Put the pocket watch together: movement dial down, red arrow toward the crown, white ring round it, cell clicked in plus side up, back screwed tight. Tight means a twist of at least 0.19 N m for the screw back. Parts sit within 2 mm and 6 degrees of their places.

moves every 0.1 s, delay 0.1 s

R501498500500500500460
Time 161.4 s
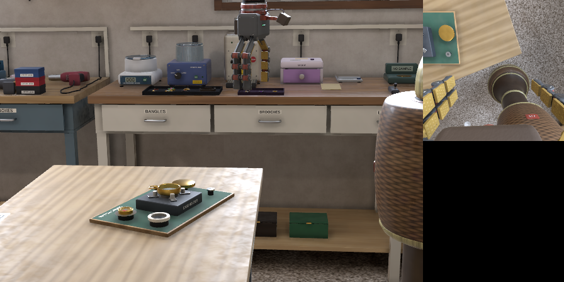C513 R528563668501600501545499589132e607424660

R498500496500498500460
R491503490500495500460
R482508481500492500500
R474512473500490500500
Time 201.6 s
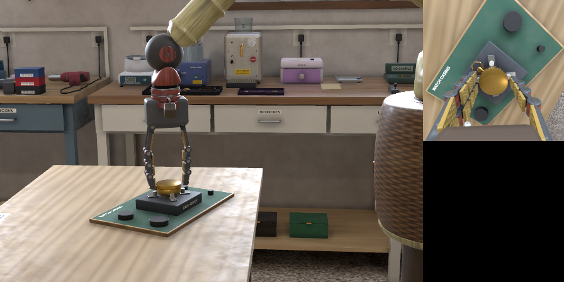C513 R476606613501600500592500539063e557470634

R501498501501445500500
R501498501501445500500
R502497500500445501500
R502497500500444501500
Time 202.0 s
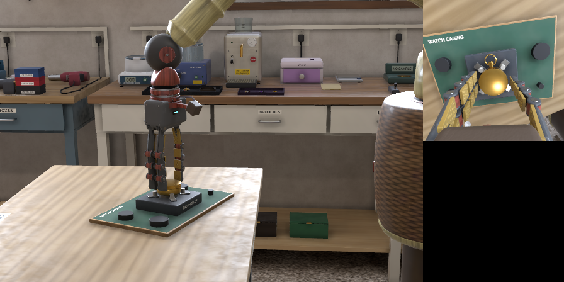C513 R476606614501600501548499588063e556471634

R502498501500444501500
R501499501500445500500
R501499500500445500500
R501498500500446500500
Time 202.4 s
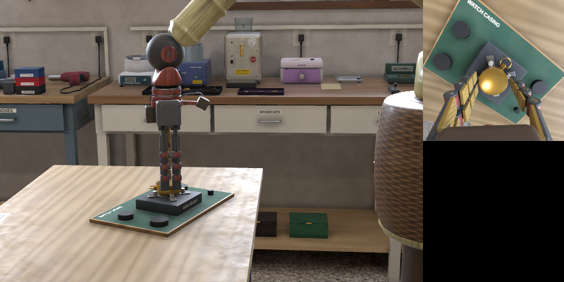C513 R476606614500600501473499596063e557470634

R502498500500455501500
R502497501500467501500
R502498501500482500500
hold
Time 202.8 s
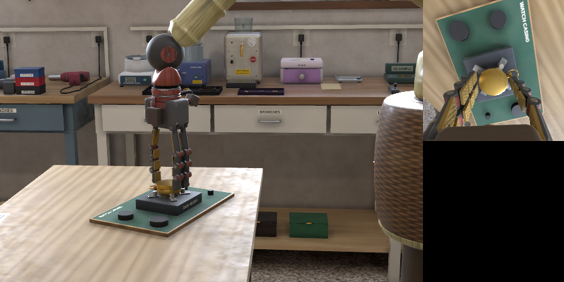C513 R476606614500600500422500562063e557470634

hold
R501498500500500501485
Re493503497
hold
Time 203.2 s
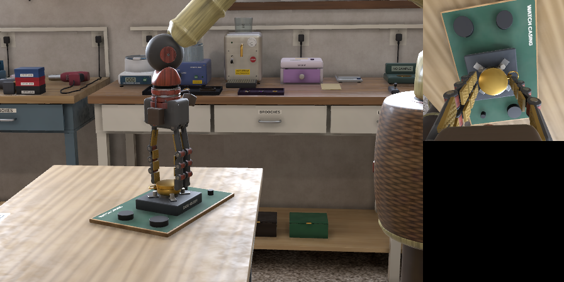C513 R476606614500600500418499557063e557470634

hold
hold
hold
hold
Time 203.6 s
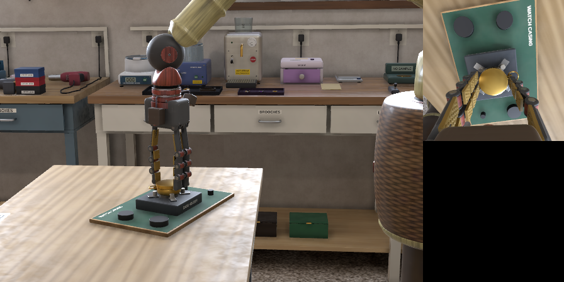C513 R476606614500600500418499557055e557470634

hold
hold
R501498501500500500490
hold
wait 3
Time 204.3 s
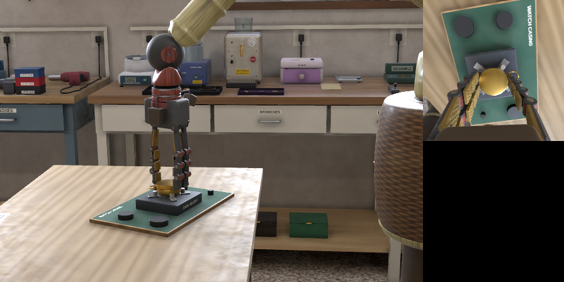C513 R476606614500600500418500557055e556470634

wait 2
R501498500500516500500
R501498500500532500500
R501498500500546500500
R501498501500552500500
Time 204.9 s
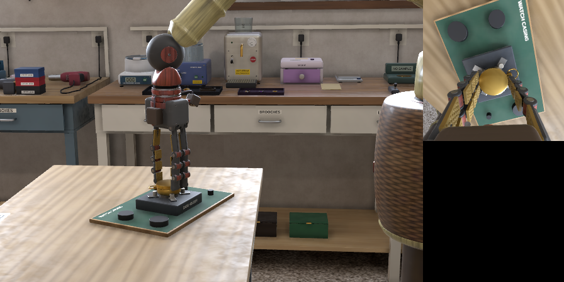C513 R476606614500600501437499578055e556470633

R501498501500556500500
R501498501499557500500
R501498501499557500500
R501498501499557500500
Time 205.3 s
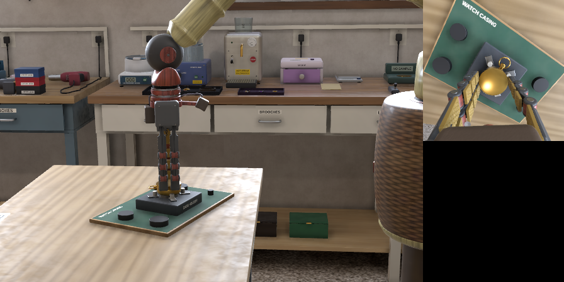C513 R476606614501600501509499600055e556470634

R501498500499557500500
R501498500500557500500
R501498500500557500500
R501498500500557500500
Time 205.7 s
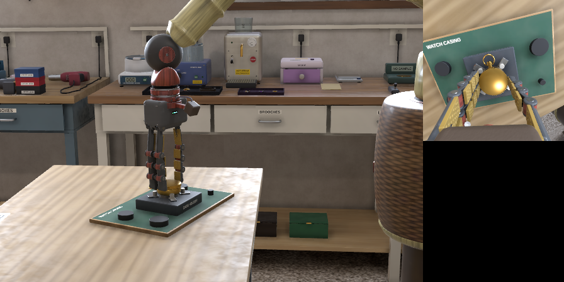C513 R476606614501600501570499571055e556470634

R501498501500557500500
R501498501500557500500
R501498500499557500500
R501498500499555500500
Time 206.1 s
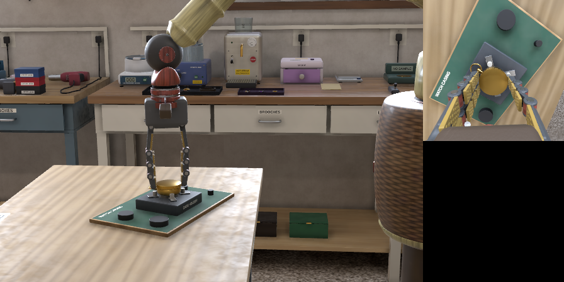C513 R476606614501600500600499500055e556470634

R501498500500546500500
R501498500500534500510
R501498500500519500508
hold
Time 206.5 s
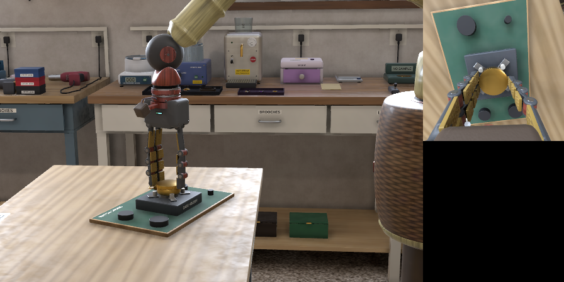C513 R476606614500600500580500440055e556470634

hold
R502498501
hold
R502497501500497500500
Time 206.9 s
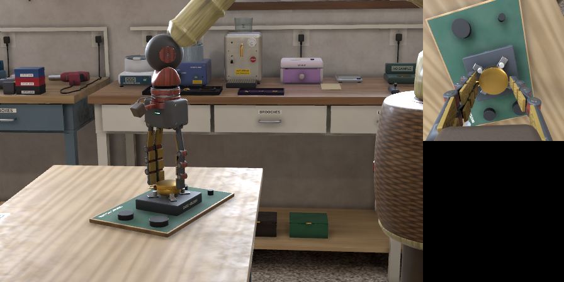C513 R476606613500600500576500435063e556470634

R502498500500485500500
R501498500500471500500
R502498500500458500500
R501498501500450500500
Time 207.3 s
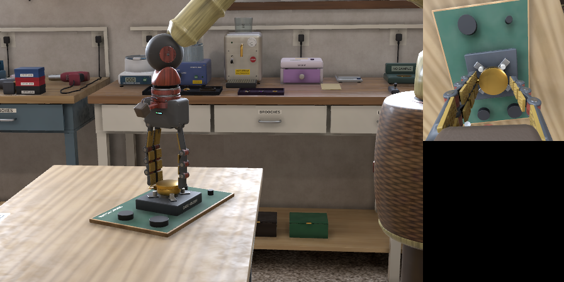C513 R476606613501600500587499451063e556470634

R502498501500447501500
R502498501500446501500
R502497501500446501500
R501498500500446500500
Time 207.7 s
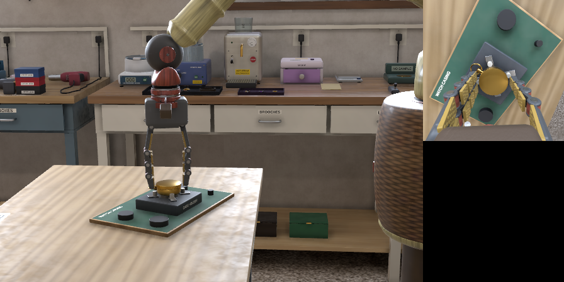C513 R476606614501600500598500520063e556470634

R501498500500446500500
R501499500500446500500
R502498501500446501500
R502498501500446501500
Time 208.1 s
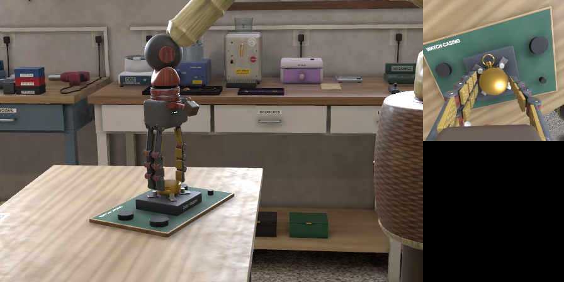C513 R476606613501600500558499581063e556470634

R502497501501445501500
R501498500501445501500
R501498500500446500500
R501498500500446500500
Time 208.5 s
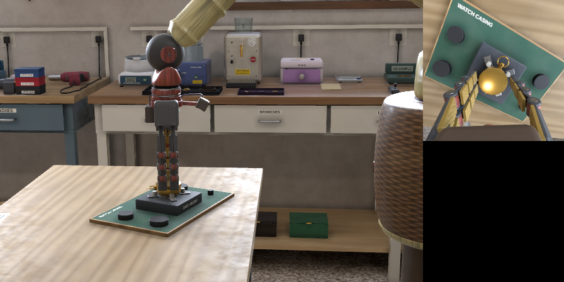C513 R476606614500600501486499599063e557470634

R501498501500446500500
R502498501500446501500
R502498501500446501500
R501498500500448501500
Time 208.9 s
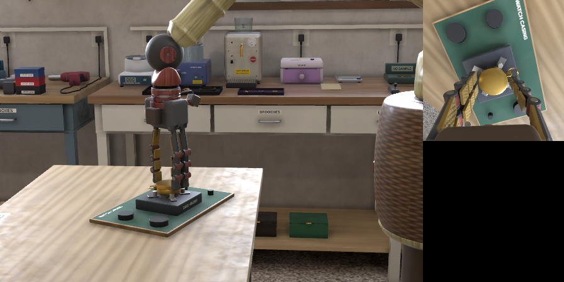C513 R476606614500600501423500563063e557470634

R501498500501456500500
R501498500500468500500
R502498500500482500500
hold
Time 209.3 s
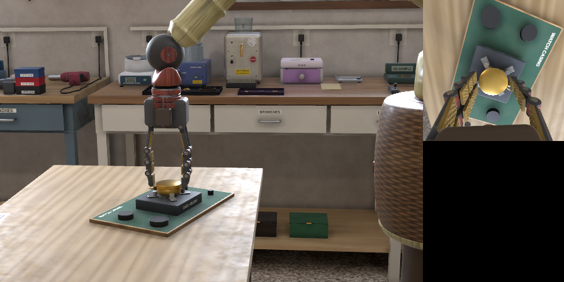C513 R476606614500600500400500504063e557470634

hold
R501498501500501501485
hold
R502498500500500500500
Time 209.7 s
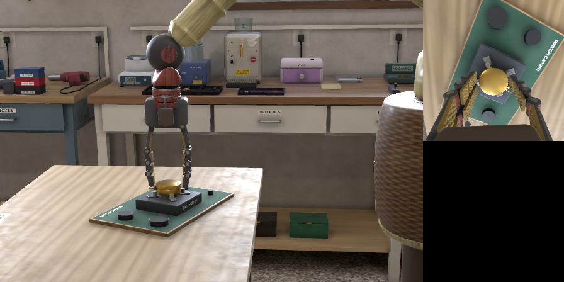C513 R476606614499600500400499501063e557470634

hold
hold
hold
R501498501500502500500
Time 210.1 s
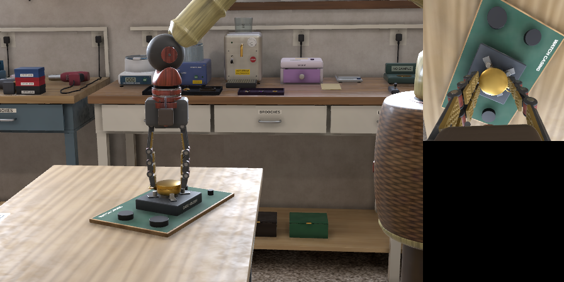C513 R476606614500600501400499501055e557470634

R501498501500515500500
R501498501500530500490
R501498501500543500500
R501498501500549500500
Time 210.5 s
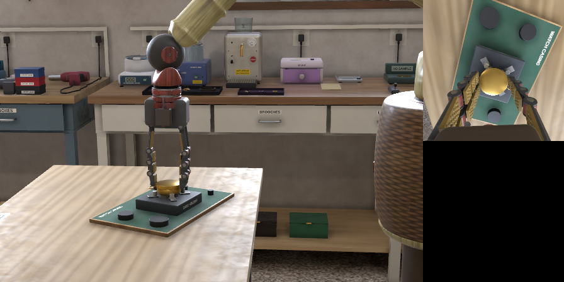C513 R476606614500600501402499521055e557470634

R501498501499553500500
R501498501499554500500
R501498500499554500500
R501498500499554499500
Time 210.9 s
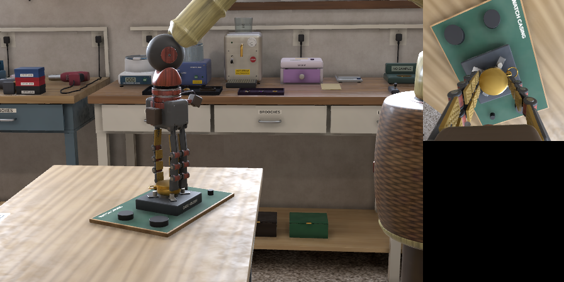C513 R476606614500600501447499585055e557470633

R501498500499554499500
R501498501499555500500
R502498501499555500500
R502498501499554500500
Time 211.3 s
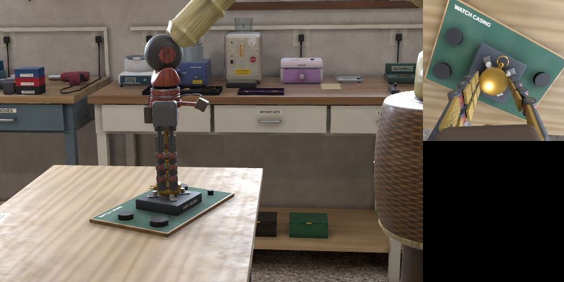C513 R476606614501600501510499600055e556471633

R501498501499554500500
R502498500499554500500
R502498500500554500500
R501498500500554500500
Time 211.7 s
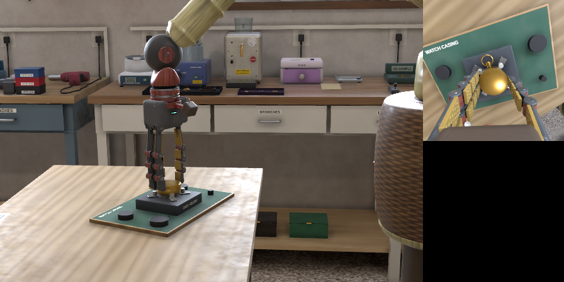C513 R476606614501600500575499566055e556471634

R501498500500555500500
R501498501500555500500
R501498501500554500500
R501498500500552500500
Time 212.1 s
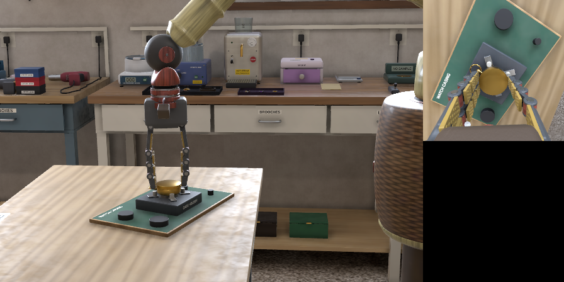C513 R476606614501600500600499496055e556471634

R501498500500544500500
R501498500500533500500
R501498500500519500500
hold
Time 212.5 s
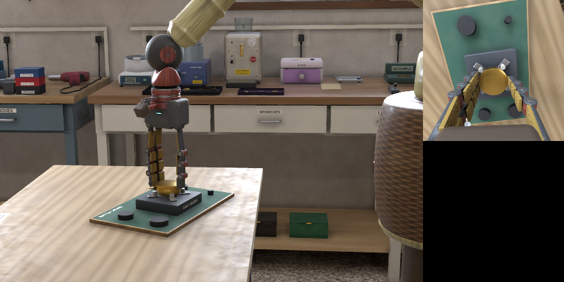C513 R476606613500600499580499441055e556470634

hold
hold
hold
R503498502500509500500
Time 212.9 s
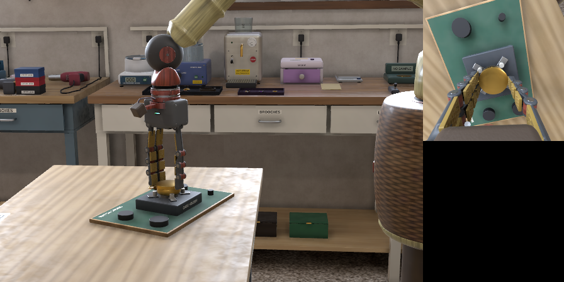C513 R476606613500600499576499436055e556470634

R503498502500516500500
R502498501500514500500
hold
hold
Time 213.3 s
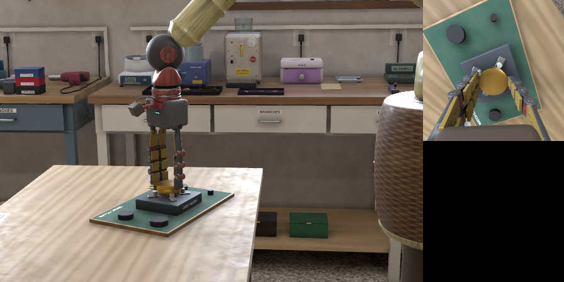C513 R476606614500600499567499425055e557470634

hold
R501498500500510500500
R501498500500517500500
R501498500500514500500
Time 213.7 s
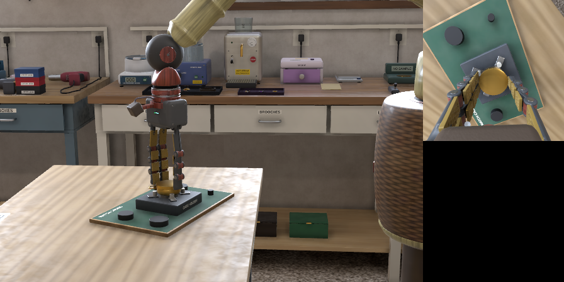C513 R476606614500600500561499421056e556470634

hold
hold
R502498501499502500511
hold
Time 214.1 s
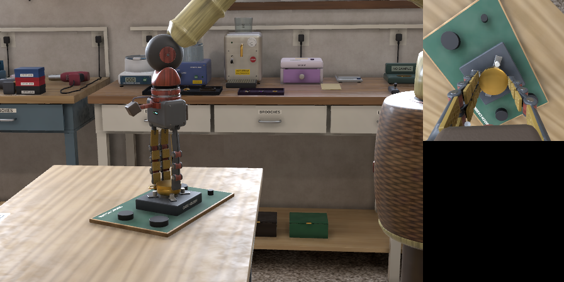C513 R476606614500600500555499416055e556470634

hold
R501498500500501500500
hold
hold
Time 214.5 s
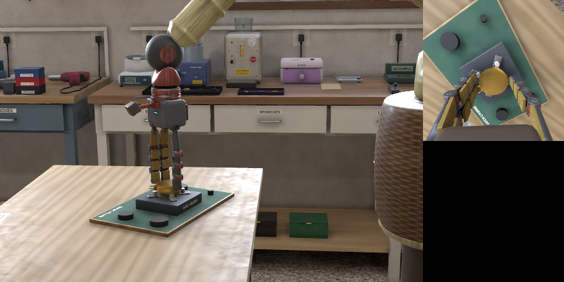C513 R476606613500600499554499416066e556470634

R502496501
R502490501
R502481501
R502470500
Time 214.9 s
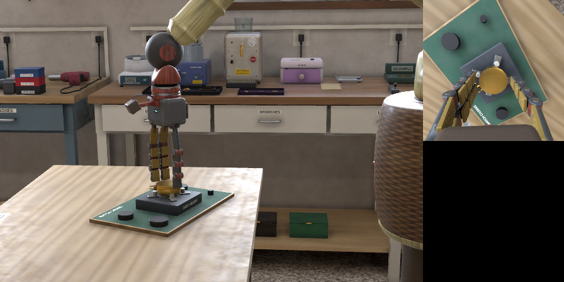C513 R476604614500600499553499415066e557470634

R501461500
R501459500
R501462501
R502473501
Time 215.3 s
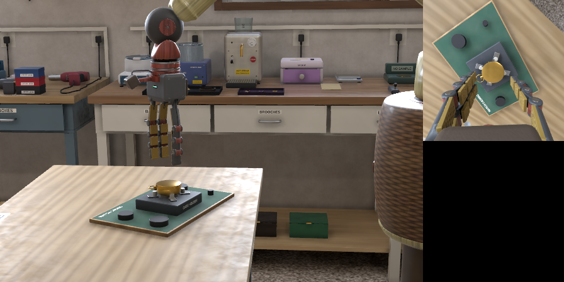C513 R476589614500600499553499415066e562460636

R501481501
R502490500
R501493500
hold
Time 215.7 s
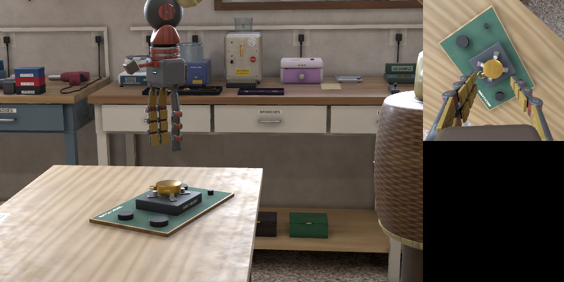C513 R476584614500600499553499415066e563458636

hold
hold
hold
hold
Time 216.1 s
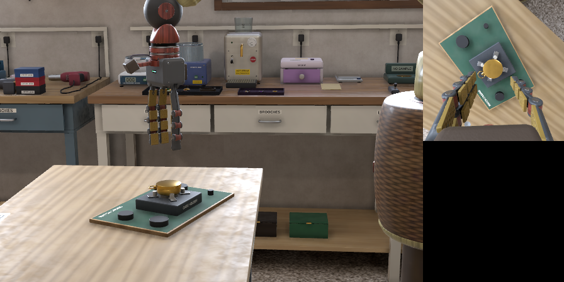C513 R476584614500600499553499415066e563458636

hold
hold
hold
hold
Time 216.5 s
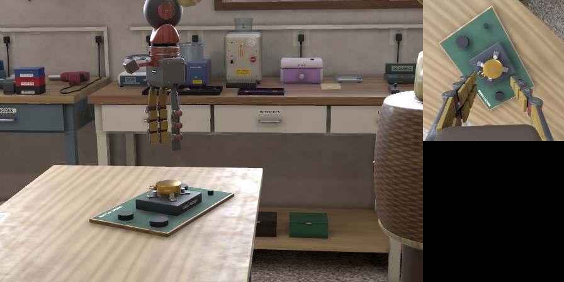C513 R476584614500600499553499415066e563458636

done
